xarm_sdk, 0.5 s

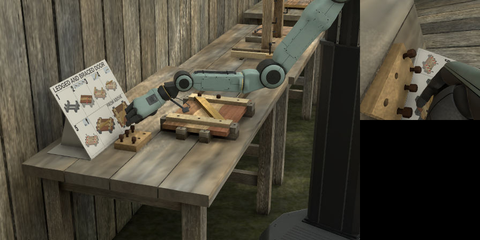R 623 -562 71, 1 -72 -69, 100 -2 4, 14, tips 20 33 149, 20 80 150, 8 52 89, -14 48 79. Base. Camera 2073 911 870, -71 -60 -36, -64 77 -1
arm.set_servo_cartesian([622.8, -562.3, 70.9, 177.0, 46.3, 87.0])
arm.set_gripper_position(105)
arm.move_thumb(19.7, 32.9, 148.6)
arm.move_index(20.2, 80.0, 150.1)
arm.move_middle(7.9, 52.4, 89.2)
arm.move_ring(-13.5, 48.4, 79.4)
base.move(0.0, 0.0, 0.0)

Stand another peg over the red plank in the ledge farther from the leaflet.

arm.set_servo_cartesian([622.3, -563.6, 51.3, 177.0, 46.3, 86.9])
arm.set_gripper_position(63)
arm.move_thumb(19.7, 37.9, 148.6)
arm.move_index(21.2, 75.0, 150.1)
arm.move_middle(7.8, 52.5, 89.4)
arm.move_ring(-13.4, 48.4, 79.2)
base.move(-0.1, 0.0, 0.0)
